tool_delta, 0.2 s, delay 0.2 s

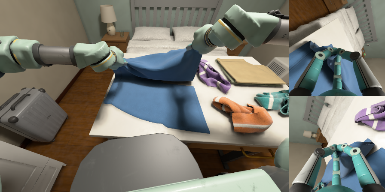R 225 203 494, 5 51 86, -3 86 -51, 0, tips 0 -5 148, 5 3 145, -11 5 148. L -127 287 515, 5 51 86, 3 -86 51, 0, tips 0 6 147, 6 -1 147, -11 -4 147. Base. Head -8 48. Camera 1259, 0 75 67, 100 0 0

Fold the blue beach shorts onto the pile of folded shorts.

R493494509500500499540t500530478i470482472m537481468 L508504507500501500541t500470478i466517466m537518468 B492501496 E500500
